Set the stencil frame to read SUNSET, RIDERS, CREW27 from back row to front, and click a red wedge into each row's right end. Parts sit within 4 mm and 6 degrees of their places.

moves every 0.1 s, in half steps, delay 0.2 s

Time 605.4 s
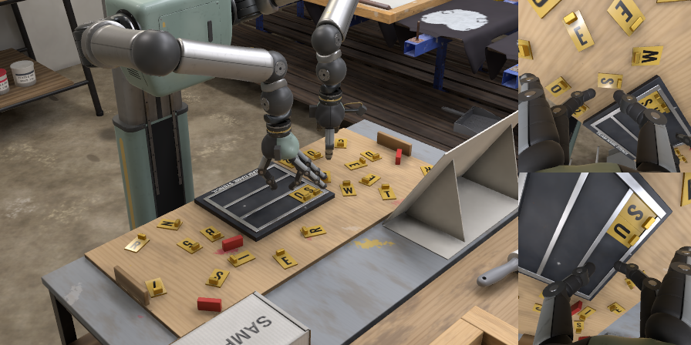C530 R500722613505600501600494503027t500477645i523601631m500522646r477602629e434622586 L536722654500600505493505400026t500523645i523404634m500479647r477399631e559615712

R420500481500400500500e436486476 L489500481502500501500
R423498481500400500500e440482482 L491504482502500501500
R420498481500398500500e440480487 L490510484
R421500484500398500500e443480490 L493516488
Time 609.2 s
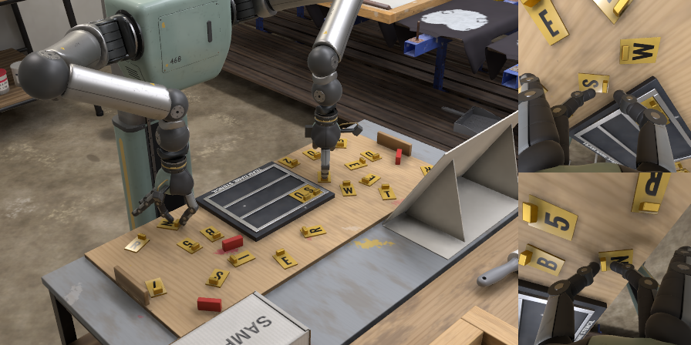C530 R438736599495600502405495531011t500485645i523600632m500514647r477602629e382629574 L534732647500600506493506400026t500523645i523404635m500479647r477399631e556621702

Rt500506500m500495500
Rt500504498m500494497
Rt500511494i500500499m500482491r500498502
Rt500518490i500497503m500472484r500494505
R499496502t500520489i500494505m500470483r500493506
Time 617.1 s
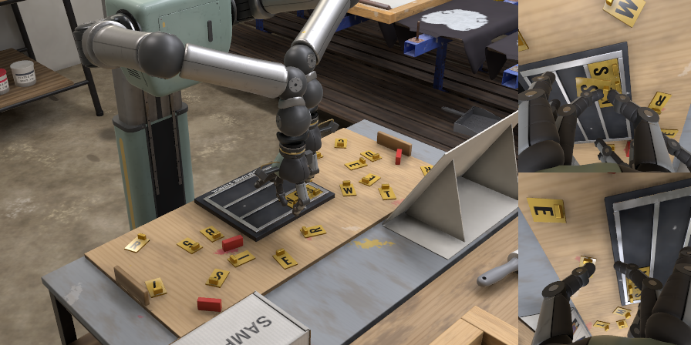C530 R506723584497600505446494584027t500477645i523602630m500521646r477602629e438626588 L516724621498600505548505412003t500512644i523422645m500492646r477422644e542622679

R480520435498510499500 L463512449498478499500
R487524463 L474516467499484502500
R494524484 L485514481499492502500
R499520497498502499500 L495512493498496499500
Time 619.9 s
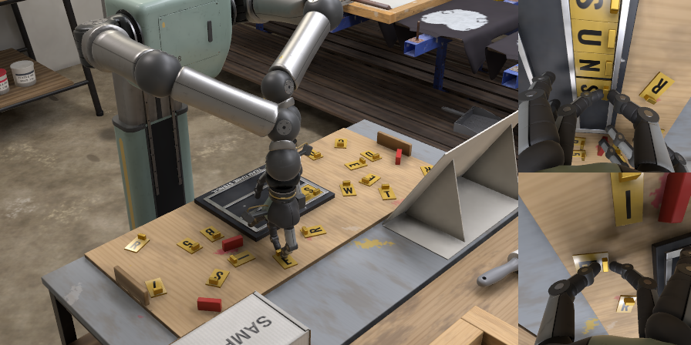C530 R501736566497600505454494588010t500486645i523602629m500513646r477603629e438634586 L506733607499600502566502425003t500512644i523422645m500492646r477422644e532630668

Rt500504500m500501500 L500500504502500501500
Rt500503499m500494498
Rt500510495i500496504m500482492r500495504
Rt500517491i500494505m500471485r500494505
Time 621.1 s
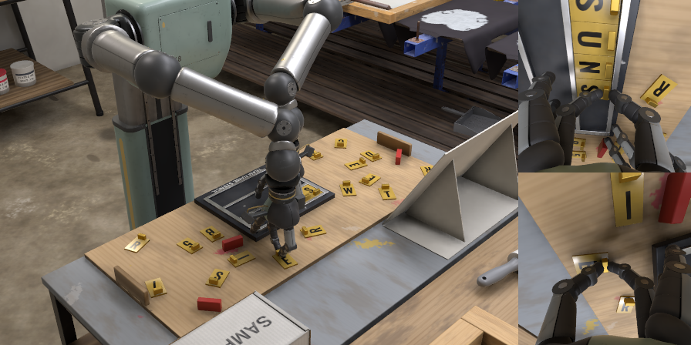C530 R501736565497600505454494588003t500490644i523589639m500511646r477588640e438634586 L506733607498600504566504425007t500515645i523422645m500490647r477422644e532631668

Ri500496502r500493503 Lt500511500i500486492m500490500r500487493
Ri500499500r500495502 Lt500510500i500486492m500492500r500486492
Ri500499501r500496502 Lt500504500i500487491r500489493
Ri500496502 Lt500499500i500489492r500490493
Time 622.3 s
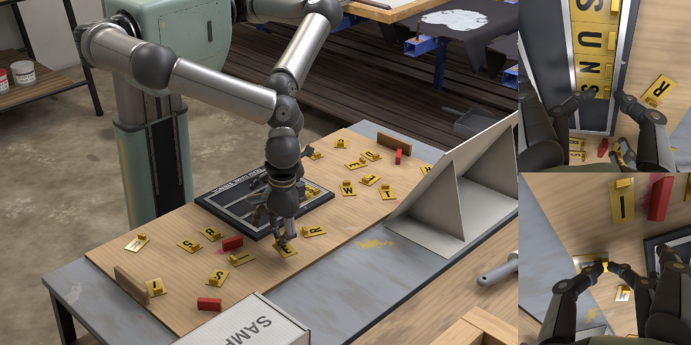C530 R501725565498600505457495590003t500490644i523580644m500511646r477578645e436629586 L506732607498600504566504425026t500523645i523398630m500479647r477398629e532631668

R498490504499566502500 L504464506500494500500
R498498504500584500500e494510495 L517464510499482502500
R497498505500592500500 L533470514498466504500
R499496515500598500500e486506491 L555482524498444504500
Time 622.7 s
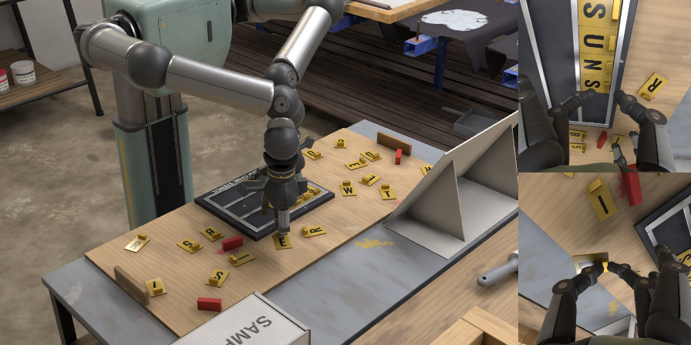C530 R501722565500600506502494600003t500490644i523578645m500511646r477578645e434629584 L508726608497600504571504429026t500523645i523398630m500479647r477398629e534627671

R499498526500600500500e480500490 L571494532498426504500e552500549
R498498541500600500500e477508487 L585498536496412503500e555498560
R495498551501600498500e476520486 L590496539495404502500e560506569
R495498560499600497500e479520488 L592496540492400503500
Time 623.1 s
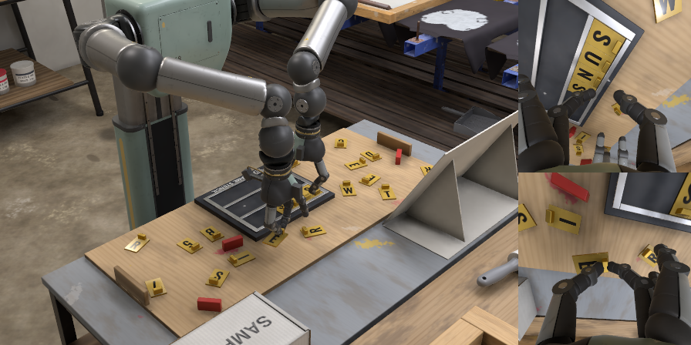C530 R501722570504600505569494572003t500490644i523578645m500511646r477578645e428630582 L522724614495600499597505474026t500523645i523398630m500479647r477398629e545627682

R496498564500600500500 L591498542493400501500
R496496564500598500500 L589498541494404499500
R495498562500598500500e505500503 L588500538493404497500
R495502560501596498500e517468510 L586500537494404495500e520500545
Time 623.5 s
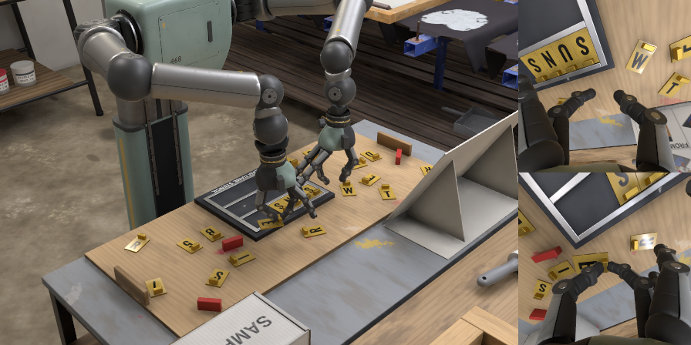C530 R500722583507600500600493505003t500490644i523578645m500511646r477578645e424634579 L543723622498600490588506547026t500523645i523398630m500479647r477398629e557631699

R495504560501594498500e524466514 L586498537494402495500e512488535
R494508553500580500500e528478516 L581500535495408496500e509500522
R495516542500564500500e527496513 L576510532496416494500e506512514
R498516528500544500500e519510507 L561518525498430495500
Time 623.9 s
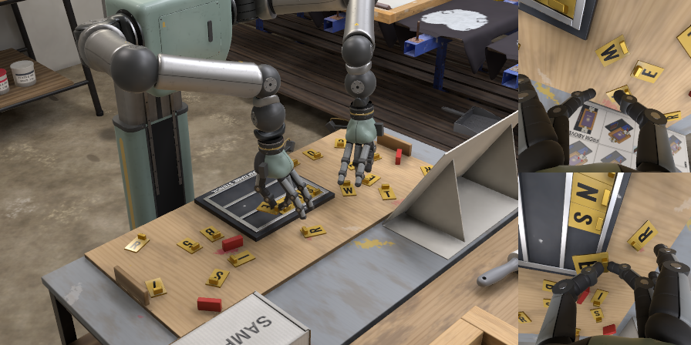C530 R499724596506600496581493442003t500490644i523578645m500511646r477578645e428628582 L562724630510599489535507593026t500523645i523398630m500479647r477398629e561631708

R496516513500524500500e512514503 L541522516497452496500
R497512505 L522522509499472497500
R496508503500504500500 L506522505501488498500
R497504501 L498518504
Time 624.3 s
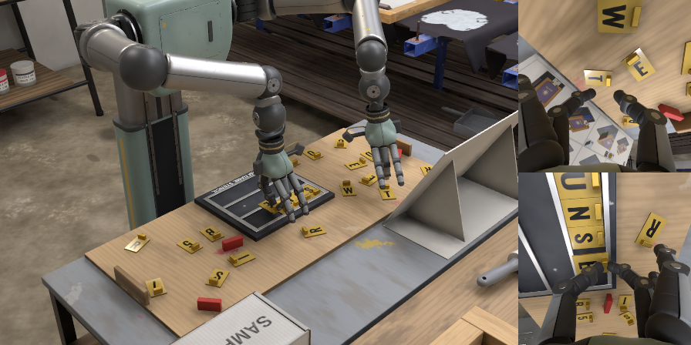C530 R499727600505600494566493425003t500490644i523578645m500511646r477578645e430630583 L573729634517598493496508600026t500523645i523398630m500479647r477398629e562634709

R497500501 L499512502
L497506501
hold
L497498501
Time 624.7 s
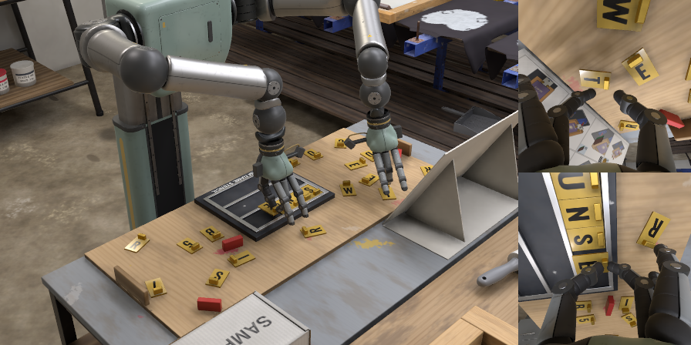C530 R499728600505600494565493424003t500490644i523578645m500511646r477578645e431630583 L573732634517598494495507600026t500523645i523398630m500479647r477398629e562636708

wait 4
L496498500
R496498498
hold
hold
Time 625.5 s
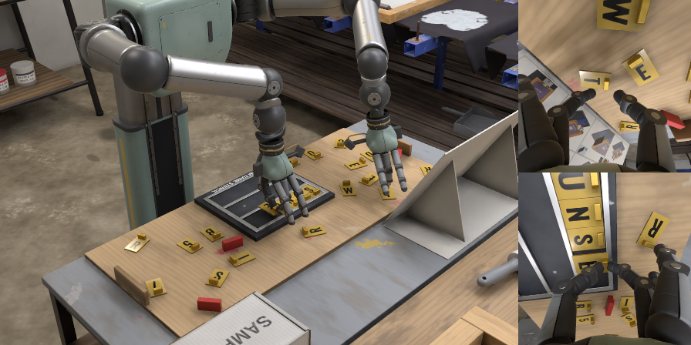C530 R499728599505600494565493424003t500490644i523578645m500511646r477578645e431630583 L573732634517598494495507600026t500523645i523398630m500479647r477398629e562636708

hold
R494504504494500490500 L497508501498500499500t500498500m500503500
R491510505487500485500 L497520501t500496500m500505500
R491510505492500489500 L496520503498500499500m500505500
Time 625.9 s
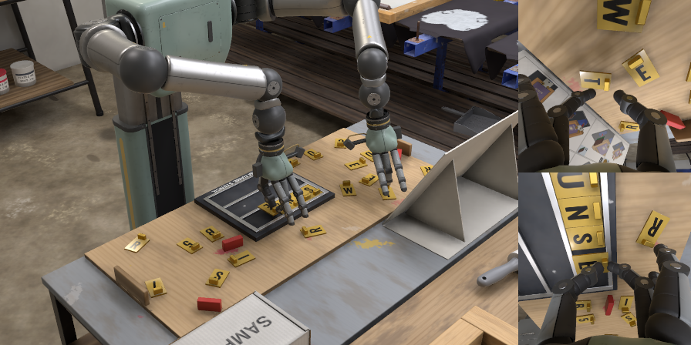C530 R499728599508599492565489425003t500490644i523578645m500511646r477578645e429631582 L573733634517598493495508600025t500522645i523398630m500479647r477398629e562636708

R496508503 L497514501t500496500m500505500
R496506503 L499510502t500496500m500505500
R497504505 L499506502t500496500m500505500
R497502505504500502500 Lt500496500m500505500
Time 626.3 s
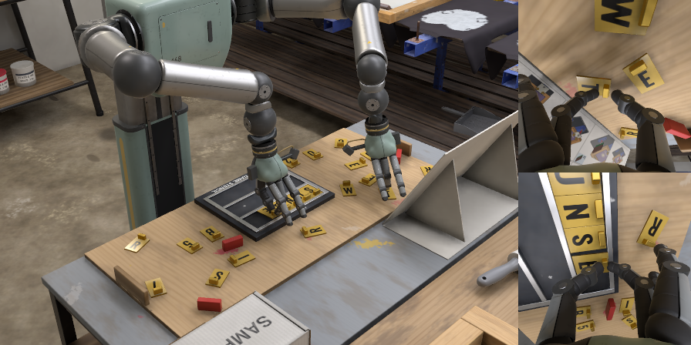C530 R498731600512599489564484425003t500490644i523578645m500511646r477578645e428632581 L572737634518598492495509599015t500518645i523398630m500485647r477398629e562639708

R500502504506500505500 L497498501t500496500m500505500
R501504503510500507500 Lt500496500m500505500
R501504503510500507500 Lt500496501m500506500
R499500502505500504500 Lt500497499m500507497r500500501
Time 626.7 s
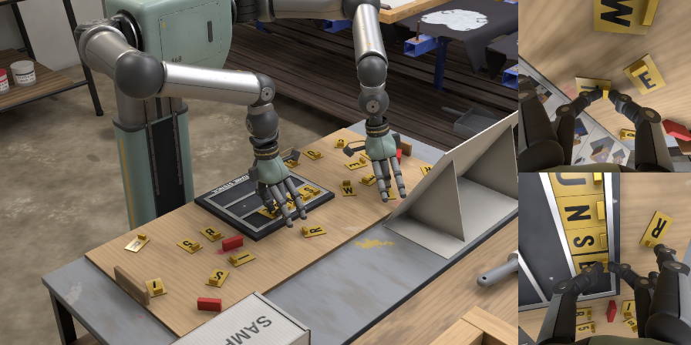C530 R499732600509599493565489424003t500491644i523578645m500511646r477578645e429633581 L573737634518598492495509599007t500514645i523398630m500490647r477398629e562639708

Lt500489495i500503502m500518490r500504504
Lt500482490i500506505m500528482r500506505
Lt500481490i500508507m500529482r500508506
Rt500514493m500476488 L497496501t500480490i500506505m500530482r500507505
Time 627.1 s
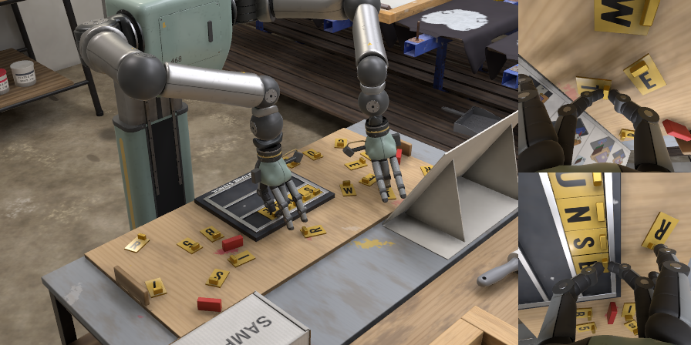C530 R499732600507600495565492424003t500491644i523578645m500511646r477578645e429634582 L573737634518598492495509600003t500513645i523402634m500492646r477400632e562639708

R496500503t500505498m500491497 L497486501i500505503r500507505
Rt500499500m500500501 L497472501i500504503r500507504
R498500504m500501500 L497456501r500507504
Rt500499500 L496448500500502500500r500507504
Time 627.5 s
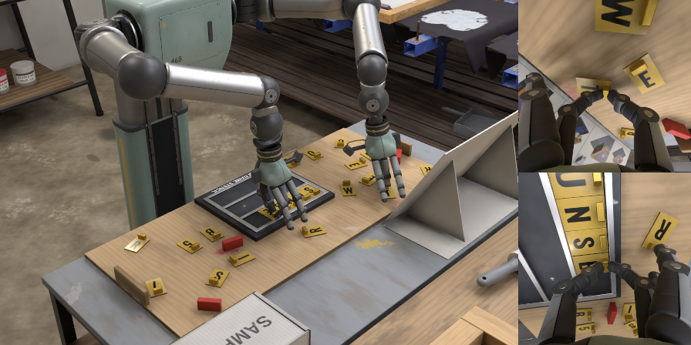C530 R499732600507600495565492424005t500490644i523578645m500512647r477578645e429634582 L573735634518598492495509599003t500512644i523411640m500492646r477409638e562638708

Rm500500499 L487450496500512500500r500507504
R497498501t500497500m500502500 L470460488500524500500
R497492501t500491500i500508496m500506500r500508496 L447474477501544498500i500501500r500507503e492478485
R498482499t500488500i500514492m500510499r500514492 L425488466503564499500
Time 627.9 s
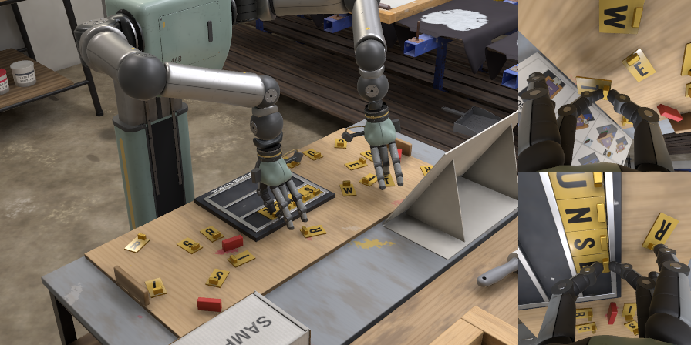C530 R499732601507600495565492424008t500488644i523578645m500514647r477578645e430634582 L570725633517598490504509600003t500512644i523411640m500492646r477417643e562633709

R496468498t500491500i500519488m500507499r500519488 L405494457502582501500
R494462495500496500500i500513491m500503500r500515490 L395498451500592500500i500504502
R485464484500482500500i500511491r500511492e484472497 L393498451500596500500i500506503e475490450
R478468467499464502500i500507494r500507495 L387498448500600500500
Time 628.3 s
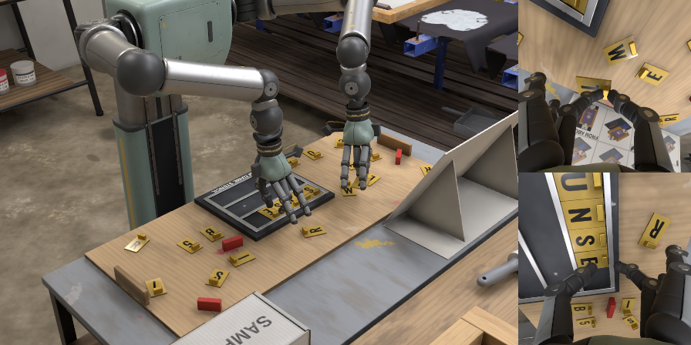C530 R498727600507600495566492425026t500478645i523595635m500522646r477595635e428631582 L551724623509598484558508581003t500512644i523413641m500492646r477422644e559630703

R461480443499442502500r500504496 L388496446500598500500i500505503
R449492422501422503500e440480482 L390498447500596500500i500505502
R441498411501410503500r500502499e442474487 L396498448500592500500
R438500408499404502500i500501499e446474492 L397498450500592500500
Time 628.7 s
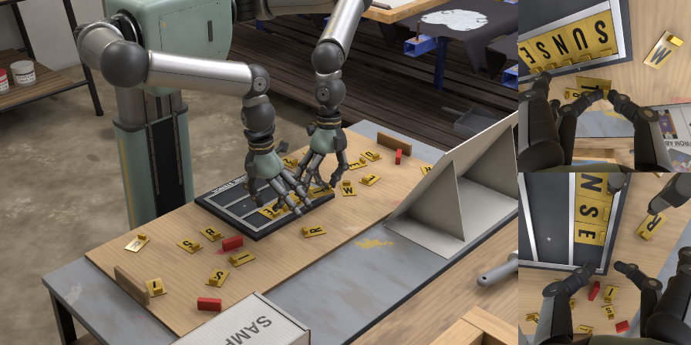C530 R491722588507600498590493458026t500478645i523601630m500522646r477601630e418625579 L527724612496598483598508520003t500512644i523419644m500492646r477422644e552628690

R440502409499402502500e454482493 L396500452498592499500
R442506412499406502500e469490496 L398504453498590499500
R454514429499422502500e478508494 L412508457499580502500
R466520450497442501500e485530490 L428514465499566502500
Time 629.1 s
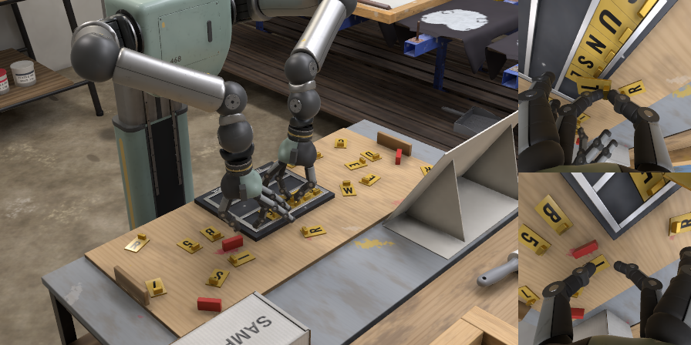C530 R478723568506600502596493528026t500478645i523602629m500522646r477603629e407620577 L504724600486598490588508453003t500512644i523422645m500492646r477422644e537626674

R482524473497466501500e497532492 L452516479497544501500
R491524491499486502500 L475514492498524499500
R499518502 L493510501
R502514505 L498508504499502502500
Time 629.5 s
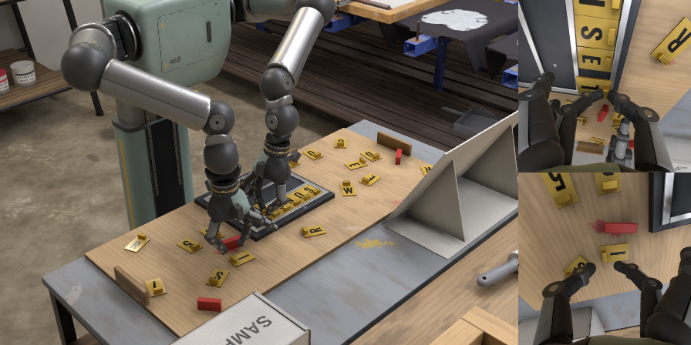C530 R473729560505600503584494554026t500478645i523602629m500521646r477603629e404625575 L493728594482598496566508425003t500512644i523422645m500492646r477422644e526627665

R501506503 L501504503
hold
hold
hold
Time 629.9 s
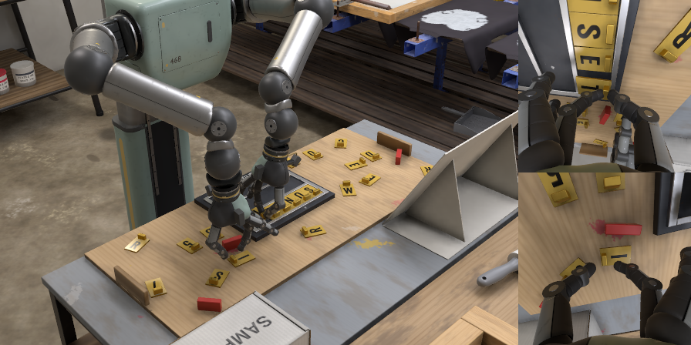C530 R473731560505600503584494554026t500478645i523602629m500521646r477603629e405626575 L493729594482598496565509424003t500512644i523422645m500492646r477422644e526628665

hold
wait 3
R502498505 L502498505
hold
hold
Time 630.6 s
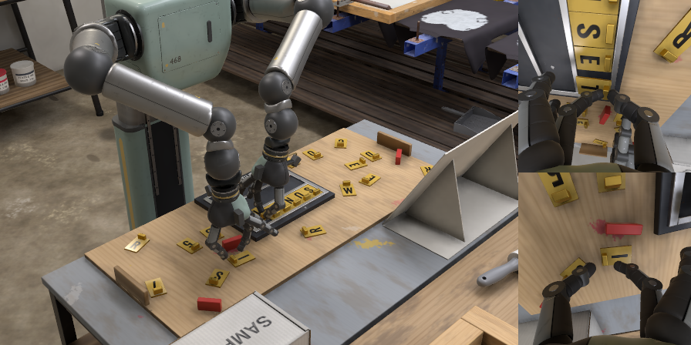C530 R473731560505600503584494554026t500478645i523602629m500521646r477603629e405626575 L493729594482598495565509425003t500512644i523422645m500492646r477422644e526628665

hold
L500504504496502494500
L497510505492502489500
L497510505495502493500
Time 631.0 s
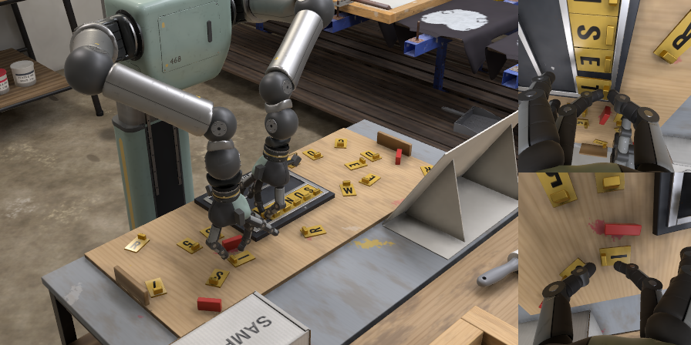C530 R474731560505600503584494554026t500478645i523602629m500521646r477603629e405626575 L493730594482598495565508424003t500512644i523422645m500492646r477422644e526628665

L499508506
L499506506
L499502506
L499500506502500501500
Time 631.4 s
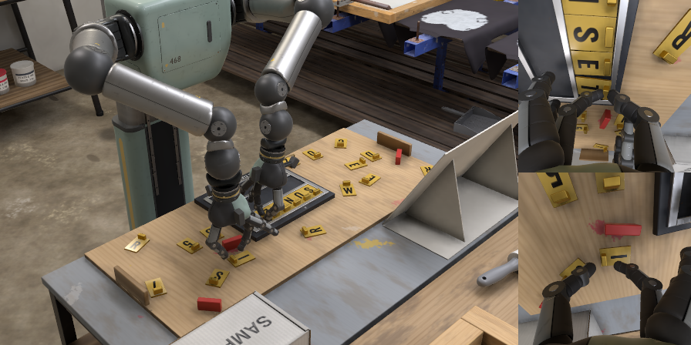C530 R474731560505600503584494554026t500478645i523602629m500521646r477603629e405626575 L493732595486599493564503423003t500512644i523422645m500492646r477422645e526628665

L501500507503500504500
L502502505505500504500
L503502504
L500500504502500501500
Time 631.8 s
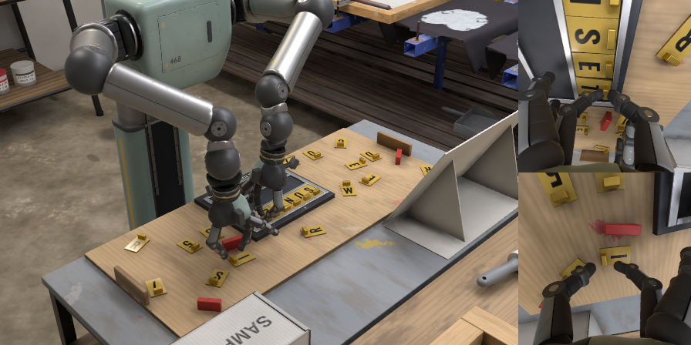C530 R474731560505600503584494554026t500478645i523602629m500521646r477603629e405626575 L493733595485599494564505423003t500513644i523422645m500492646r477422644e526629665

hold
L500498504
hold
Lt500485493m500523488
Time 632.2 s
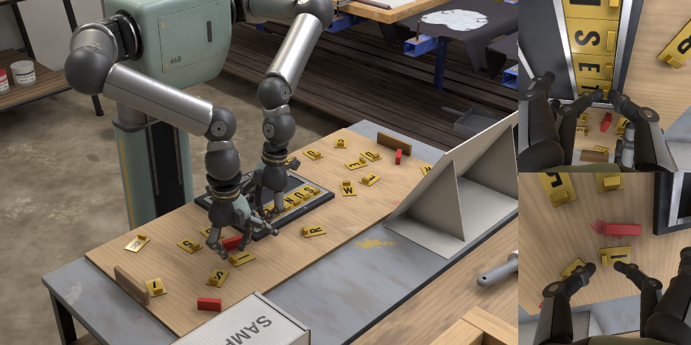C530 R474731560505600503584494554026t500478645i523602629m500521646r477603629e405626575 L493733595484599495564507424003t500512644i523422645m500492646r477422645e526629665

Lt500495498m500508497
L502500505t500501500m500499500
hold
Lt500501500
Lm500500499
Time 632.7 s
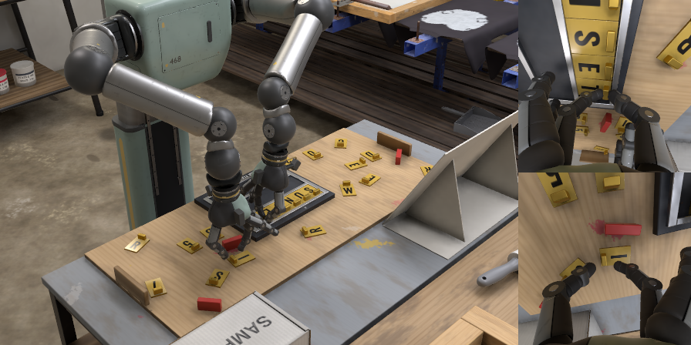C530 R474731560505600503584494554026t500478645i523602629m500521646r477603629e405626575 L493733596484599495564507424006t500514645i523422645m500490647r477422645e526629665

Lt500503500i500497499m500497500r500497499
Lt500508500i500490495m500490500r500490495
Lt500512500i500486492m500488500r500487493
Lt500513500i500486492m500491500r500486492
L499498502t500507500i500487491m500496500r500488492
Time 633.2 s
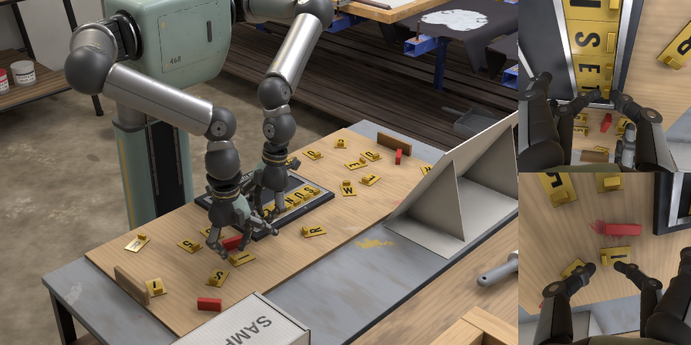C530 R474731560505600503584494554026t500478645i523602629m500521646r477603629e405626575 L493733596484599496564507424019t500520644i523414641m500483647r477414641e526629665

Lt500501500i500489492r500490493
Lt500497501r500492494
Li500495496r500494495
hold
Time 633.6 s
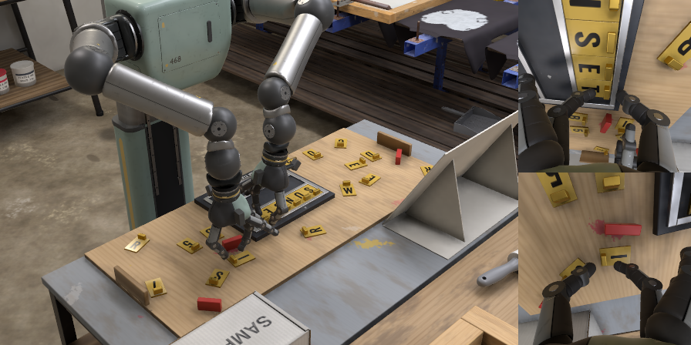C530 R474731560505600503584494554026t500478645i523602629m500521646r477603629e405626575 L493733596484599496564507424029t500526645i523399631m500479647r477400632e526629665

Lt500498500
Lr500497498
L501490503
L500480504r500498498
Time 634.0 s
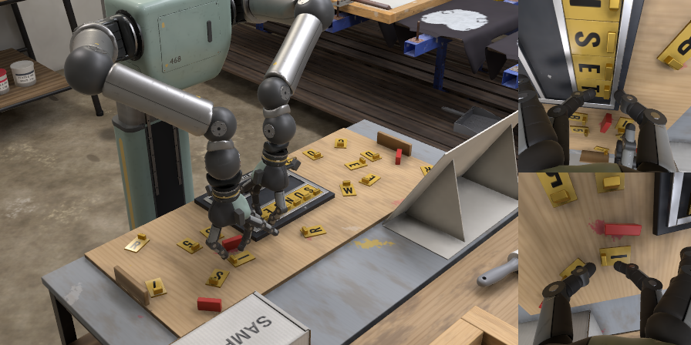C530 R474731560505600503584494554026t500478645i523602629m500521646r477603629e405626575 L493733596484599495564507424027t500523645i523398629m500479647r477399631e526629665

L502470505
L505464507
L523464513500504500500
L543470521501508498500e517472519
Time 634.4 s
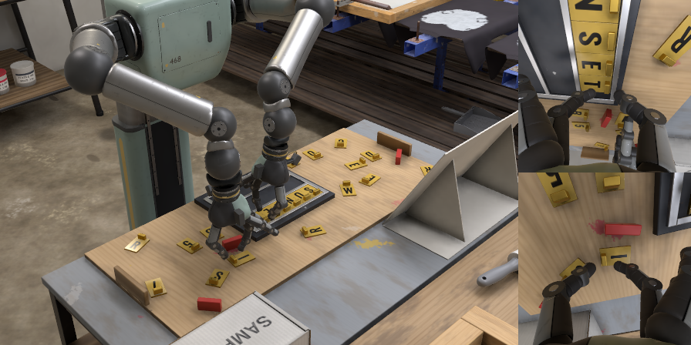C530 R474731560505600503584494554026t500478645i523602629m500521646r477603629e405626575 L494728596484599495564507424026t500523645i523398629m500479647r477397629e527626666

L570482534501512498500e527474526
L592492544502516496500
L612498554502520496500
L621498558502522496500
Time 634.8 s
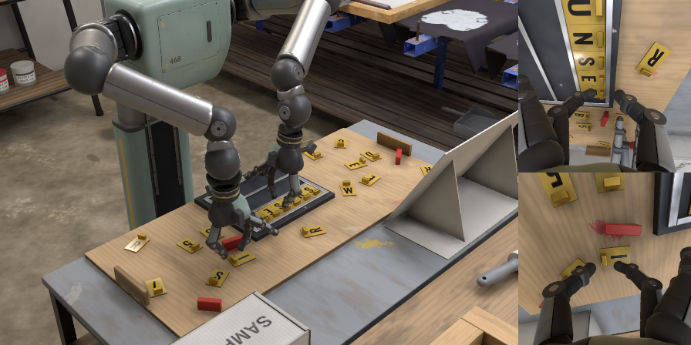C530 R474731560505600503584494554026t500478645i523602629m500521646r477603629e405626575 L508724603485599498557506418026t500523645i523398629m500479647r477397629e534620673

L620500560503520495500
L619498557503520495500e538502541
L619498557503520495500e542516542
L619500557501520494500e542524542
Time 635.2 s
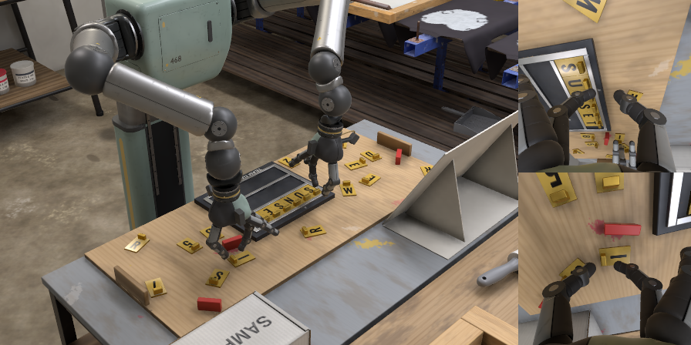C530 R474731560505600503584494554026t500478645i523602629m500521646r477603629e405626575 L534724615488599501544506410026t500523645i523398629m500479647r477397629e544618683

L619500557501522494500e535520539
L621498558501522494500e528518534
L621498558501520494500e525522530
L621498558501520494500e520522523
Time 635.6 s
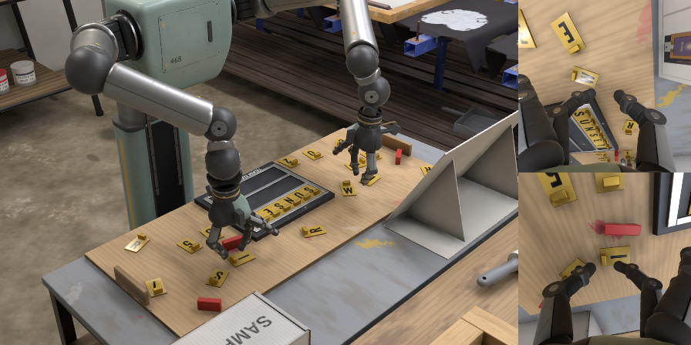C530 R474731560505600503584494554026t500478645i523602629m500521646r477603629e405626575 L561724627492600503529505404026t500523645i523398629m500479647r477397629e552621694

L617498556501522494500e515522516
R499498502 L619498557501522494500e510520511
L611504556501520494500e507526503
L600510550498518495500e504532495
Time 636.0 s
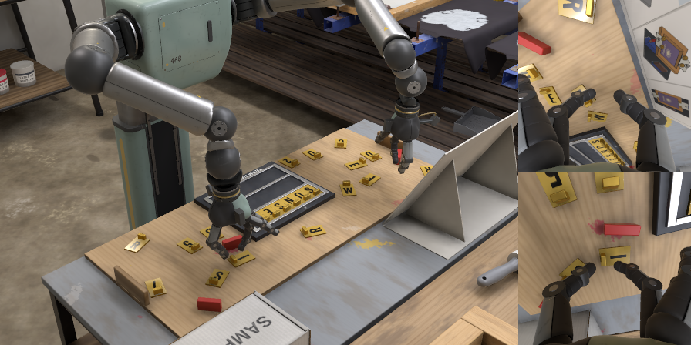C530 R474731561505600503584494554026t500478645i523602629m500521646r477603629e405626575 L588724640496600505514505401026t500523645i523398629m500479647r477397629e557625700

L580518541500514496500e500536487
L553522528500510496500e497536483
L529522514500506496500e500536487
L510524507
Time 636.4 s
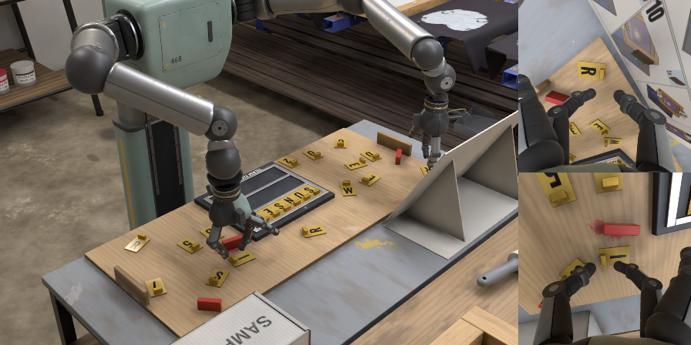C530 R474731561505600503584494554026t500478645i523602629m500521646r477603629e405626575 L606727649499600505503505400026t500523645i523398629m500479647r477397629e558631699

L500520504
L496512503
hold
hold
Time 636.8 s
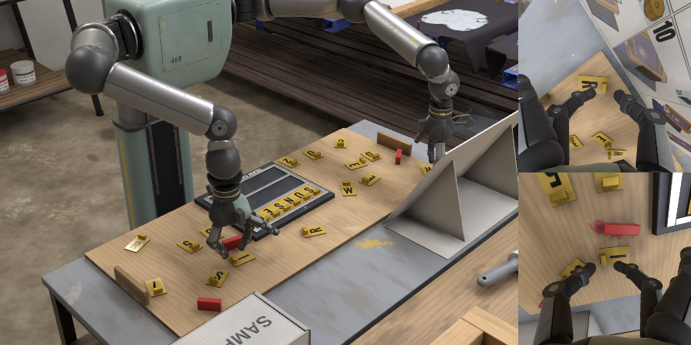C530 R474731561505600503584494554026t500478645i523602629m500521646r477603629e405626575 L608732649500600505502505400026t500523645i523398629m500479647r477397629e558635699

hold
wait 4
L492498503
hold
hold
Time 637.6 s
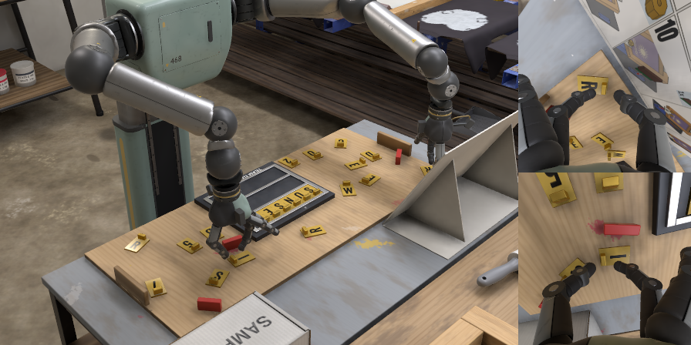C530 R474731561505600503584494554026t500478645i523602629m500521646r477603629e405626575 L607732649500600505502505400026t500523645i523398629m500479647r477397629e558635699

hold
L496510505502500501500t500496500m500503500
L495520506t500495500m500505500
L493520505502500501500t500495500m500505500
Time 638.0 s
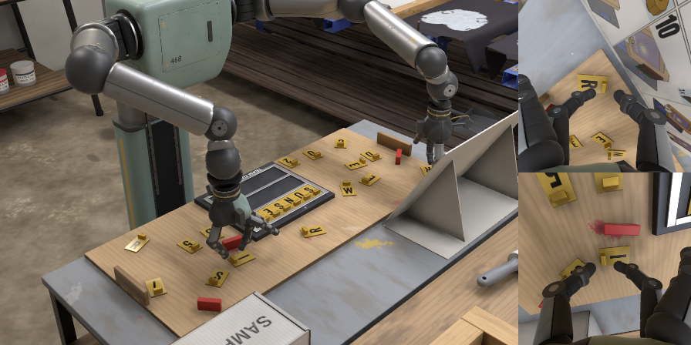C530 R474731561505600503584494554026t500478645i523602629m500521646r477603629e405626575 L607733649500600505502505400025t500522645i523398629m500479647r477397629e558636699

L495514506502500501500t500495500m500505500
L496510505t500495500m500505500
L496506503t500495500m500505500
Lt500495500m500505500
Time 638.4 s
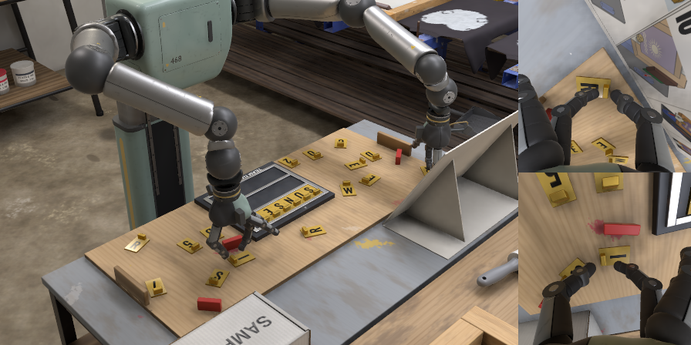C530 R474731561505600503584494554026t500478645i523602629m500521646r477603629e405626575 L606737650499600506502506400014t500517645i523398629m500485647r477397629e558638698

Lt500495500m500505500
Lt500500499m500505500
Lt500496498m500507497r500501501
Lt500488495i500503502m500518491r500505504
L496496503t500480490i500506505m500527484r500506505
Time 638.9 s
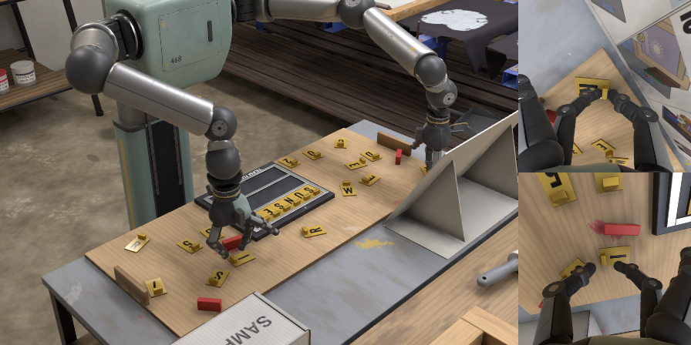C530 R474731561505600503584494554026t500478645i523602629m500521646r477603629e405626575 L606737650500600506502506400006t500514645i523398629m500490647r477397629e557639697

L496486503t500479489i500506505m500528483r500506505
L496472503t500479490i500506505m500529483r500506505
L496458503t500480490i500506505r500506505
L492448503i500507505m500529482r500507505
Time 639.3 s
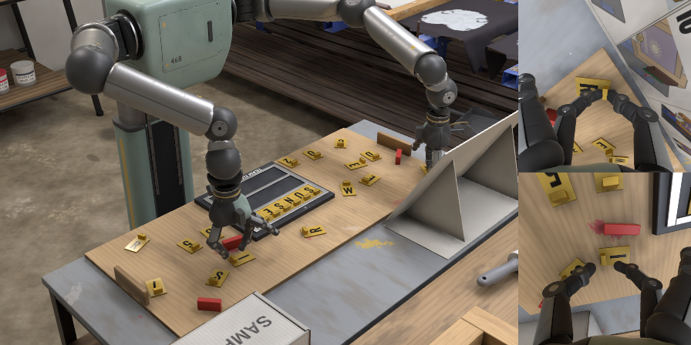C530 R474731561505600503584494554026t500478645i523602629m500521646r477603629e405626575 L606735650500600506502506400003t500511644i523404635m500491646r477404635e558637698

L481448502500496500500i500506504r500507504
L467458500500492500500
L440474495500488500500i500504503r500505503
L416488490500482500500i500504503r500507504
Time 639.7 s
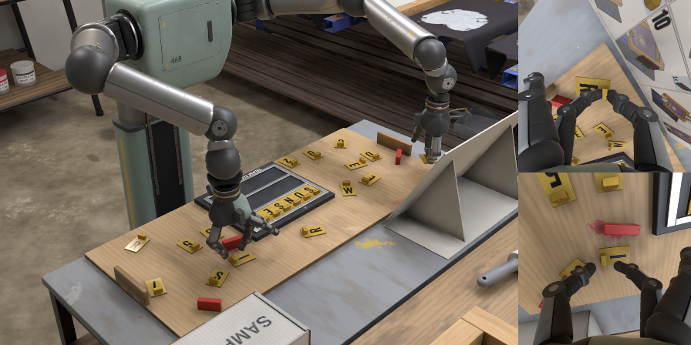C530 R474731561505600503584494554026t500478645i523602629m500521646r477603629e405626575 L603725650500600506505506400003t500511644i523411640m500491646r477412640e559630702

L392496488500476500500
L381496485500474500500i500499499
L378496486500474500500e498486504
L374498486500472500500r500502501e495486493
